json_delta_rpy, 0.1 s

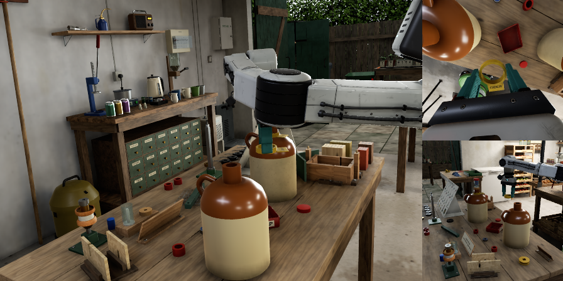R 783 -220 281, 0 -1 -100, 28 -96 1, 57. Base. Camera 599 769 551, 32 -92 -24, -95 -31 -8

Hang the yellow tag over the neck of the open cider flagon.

{"arm": {"position": {"x": 7.6, "y": 17.4, "z": 5.3}, "rotation": {"roll": 0.0, "pitch": 0.0, "yaw": -4.1}, "grip": 0.51}}
